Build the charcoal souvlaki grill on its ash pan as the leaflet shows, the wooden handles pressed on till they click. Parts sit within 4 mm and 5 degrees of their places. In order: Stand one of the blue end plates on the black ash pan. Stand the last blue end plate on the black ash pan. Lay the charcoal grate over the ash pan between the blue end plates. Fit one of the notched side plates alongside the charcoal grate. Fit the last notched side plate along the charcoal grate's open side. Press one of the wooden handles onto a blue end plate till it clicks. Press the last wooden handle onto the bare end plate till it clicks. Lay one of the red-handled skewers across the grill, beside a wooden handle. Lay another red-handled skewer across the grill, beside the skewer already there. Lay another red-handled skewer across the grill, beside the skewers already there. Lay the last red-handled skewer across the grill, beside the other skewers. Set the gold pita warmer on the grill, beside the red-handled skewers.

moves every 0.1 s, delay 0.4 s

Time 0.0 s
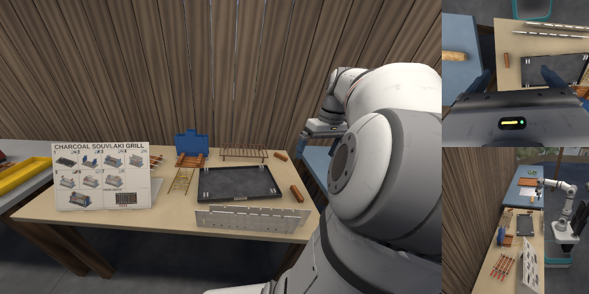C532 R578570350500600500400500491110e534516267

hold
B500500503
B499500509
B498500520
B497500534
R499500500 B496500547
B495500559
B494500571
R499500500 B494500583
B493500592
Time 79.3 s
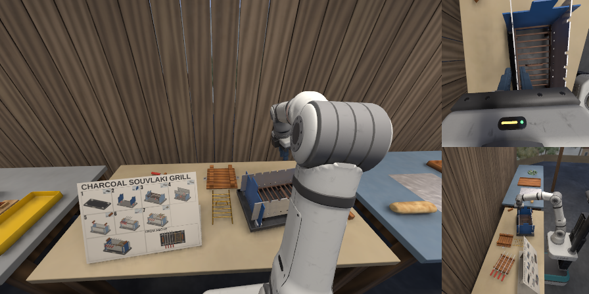C532 R572600388529596505518500402019e538522295

R500477500e500477500
R500477500e500477500
R500477500e500477500
R500477500e500477500
R500477500e500477500
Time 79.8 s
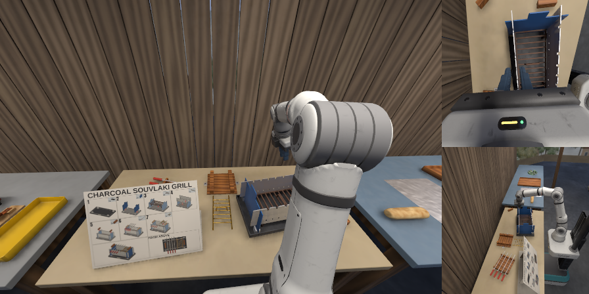C532 R572600388529596505518500402019e538522296

R500477500e500477500
R500477499e500477500
R500479500e500477500
R500483500e500478501
R500489500e500483501
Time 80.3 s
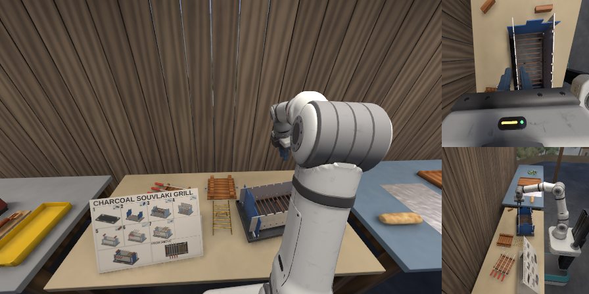C532 R572600388529596505519500402019e538521296

hold
R500498500
hold
hold
hold
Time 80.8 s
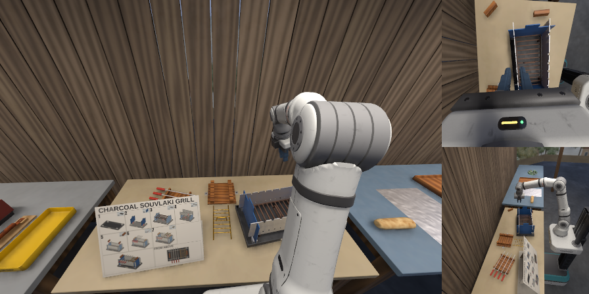C532 R572602388529596505519500402019e538522296

B500500497
B500500488
B499500472
R501500499 B499500452
R502500499 B499500434
B499499418
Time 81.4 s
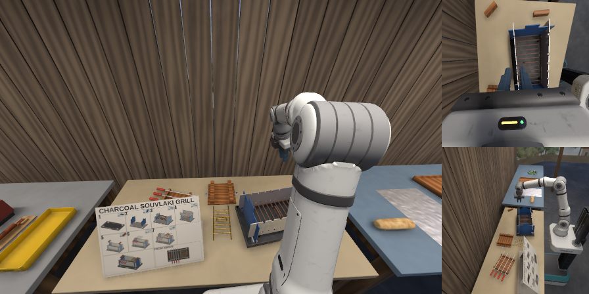C532 R572601388529596505519500402019e538522296

R501500500500501500500 B498499406
R501499499 B499498396
B499496392
R502500500 B499495394
B499494398
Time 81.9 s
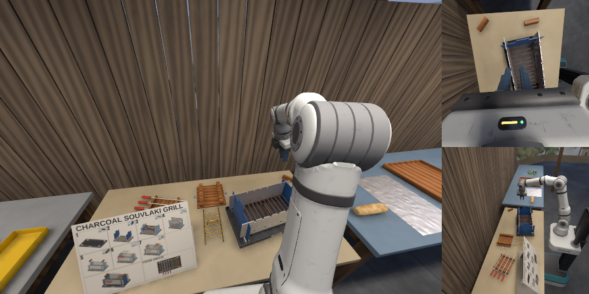C532 R573601388529596505518500402019e538522296

B499492408
B500490425
R500501502 B499490444
R497499499 B500489462
R497499500 B503488485
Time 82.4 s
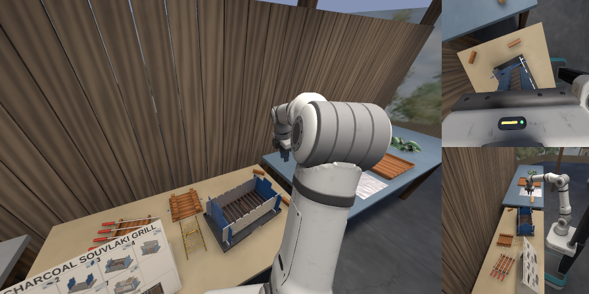C532 R573601388529596505518500402019e539522296

R498500501500499500500 B507488506
B512488529
R498500501 B517488554
B521489581
R498500502 B523491604
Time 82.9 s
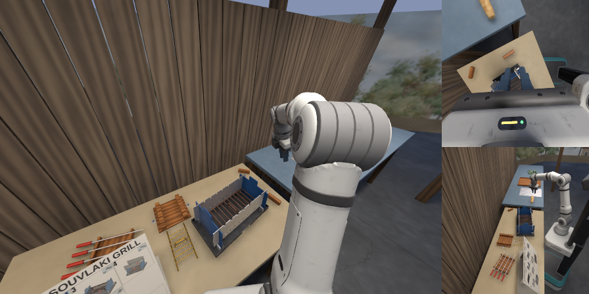C532 R572601388529596505518500402019e538522296

B524492620
R498500499 B525494627
R499500499 B526496625
B524498620
B519497609
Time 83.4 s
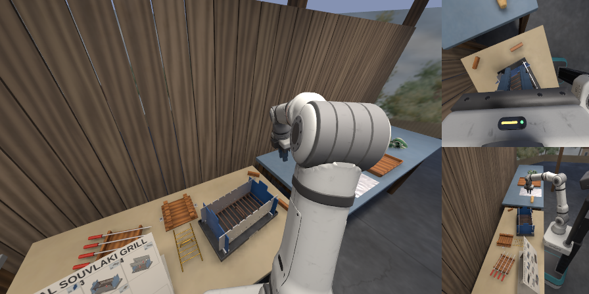C532 R572601388529596505519500402019e538522296

B515499588
R502499498 B511503555
R500501501
R503500499
hold
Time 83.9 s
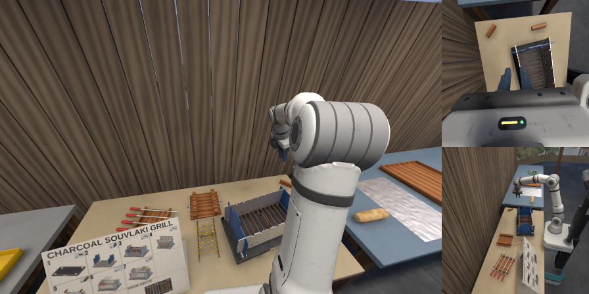C532 R571601388529596505518500402019e538522297

R501499499
hold
hold
hold
hold
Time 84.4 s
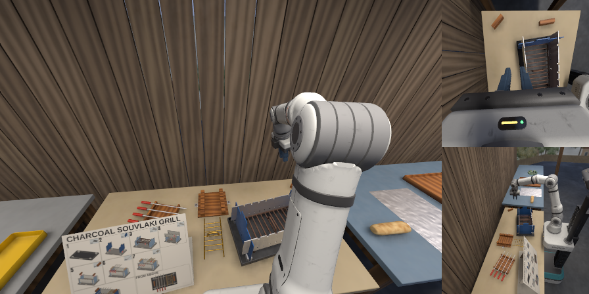C532 R572601388529596505518500402019e539522296

hold
hold
R507508503500503501517 B500500500
R514518507500507503500
R525532514499512506500
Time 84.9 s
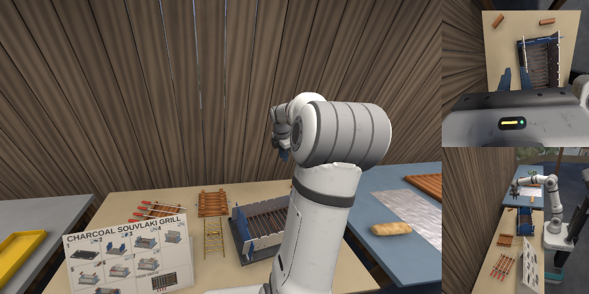C532 R572601388529596505518500402019e538522296

R533540518499516508500
R538546520500519509500
R539548521501520509500
R540549522502521509500
R540549523502521509500
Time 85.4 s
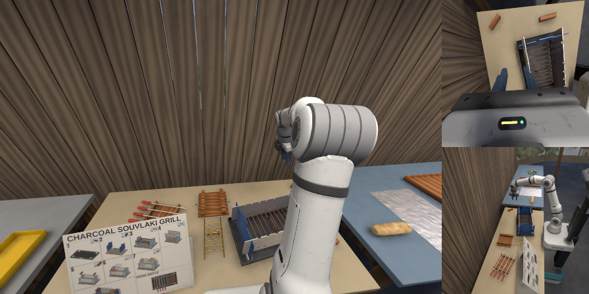C532 R581612393522598501504500400036e544527306

R540550523503520508500
R540550522503520508500
R540550522504519508500
R540551523504519507500
R538552523505518507500
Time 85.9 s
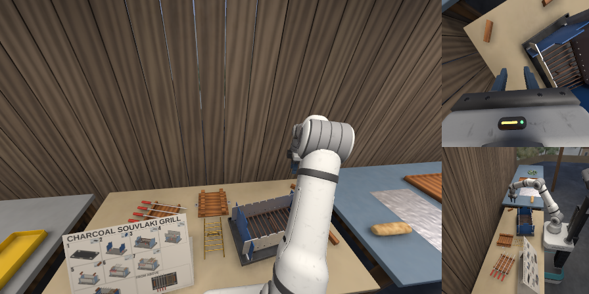C532 R601637404506600498469500405036e561544326

R536551522505517506500
R533547519505515505500
R527541516504512504500
R519530512503508502500
R511520507502505501500
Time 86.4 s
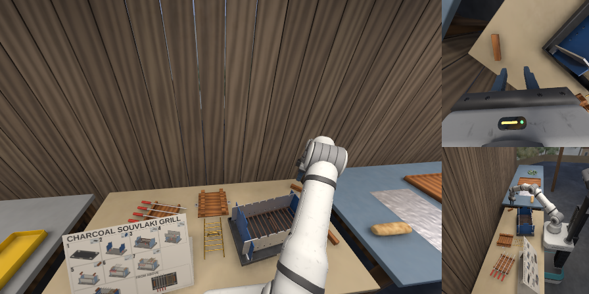C532 R620663415493600505440499420036e579570338

R505511504
R502506502501501500500
R501503501
hold
hold
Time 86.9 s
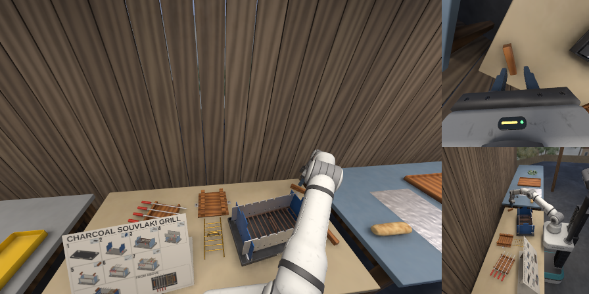C532 R629677420489599510430500429036e586587342

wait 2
R500492500500499500500
R500486502500498500500
R501489506500495500500
R501500509500493500500
R501509507500494500500
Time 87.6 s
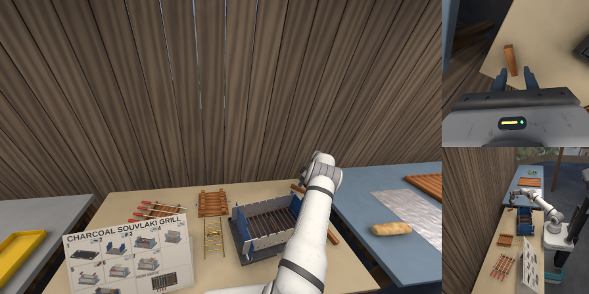C532 R629677420489599510430500429036e586587342

R500509503500496500500
R500506500501497500500
R500504500
hold
R500501499
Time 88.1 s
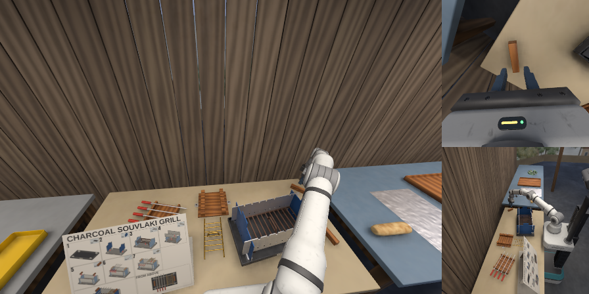C532 R630677423489599509436500423036e586592343

R500500499
hold
hold
R500510500
R500520501
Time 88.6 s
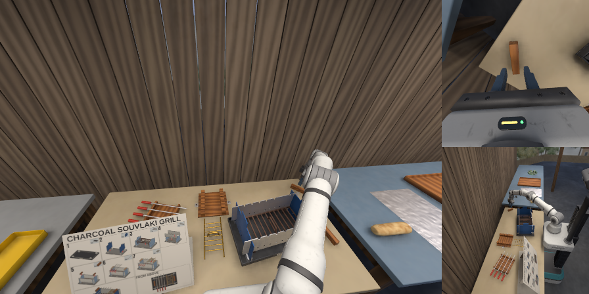C532 R630678423489599510437500422036e587593343

R500530501
R500531501
R500526499
R500517499500500500464
R501508500
R500505500
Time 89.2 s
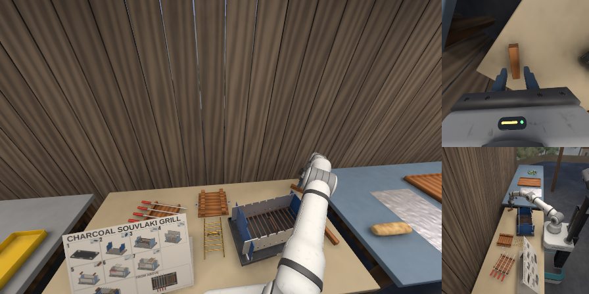C532 R630688423488599510437500422036e587600344

hold
hold
hold
hold
R500491500
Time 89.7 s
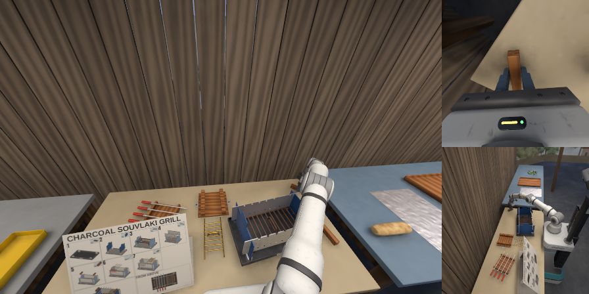C532 R630693423488599510437500422022e588603345

R499480499500501500500
R497467492500502500500
R492459483500503500500
R488452471500505500500
R483449462499506500500
R480449456499508500500
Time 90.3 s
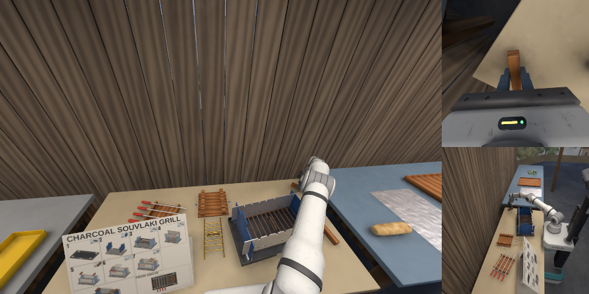C532 R629687422489599510437500423021e587596344

R479450454499509500500
R478452453500510501500
R478453452500510501500
R478454451499512501500
R477456451499515500500
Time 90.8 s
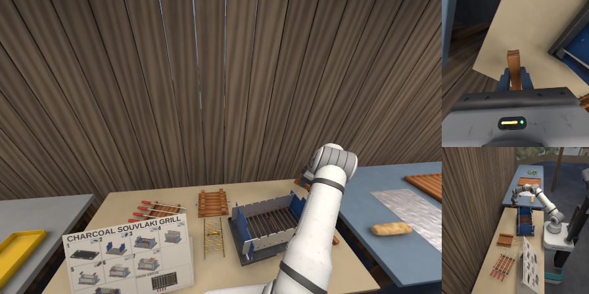C532 R620660402491599511427501432021e580560330

R476459450499518500500
R474464448499520500500
R475476449499520501500
R477489453499517501500
R484503467499513501500
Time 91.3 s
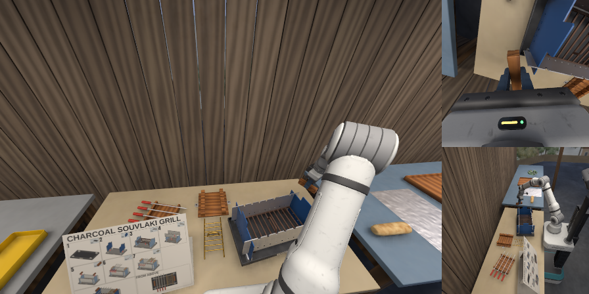C532 R609639377494599514412501452021e566534308

R491511481499509500500
R497514493500505500500
R499511498500503500500
hold
R500501500
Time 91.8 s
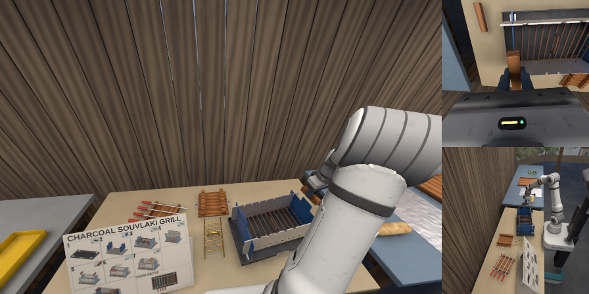C532 R601636361496599514404500474021e556524293

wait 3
R500500500
hold
hold
R503505504
R505510507
R504514507
R502516504
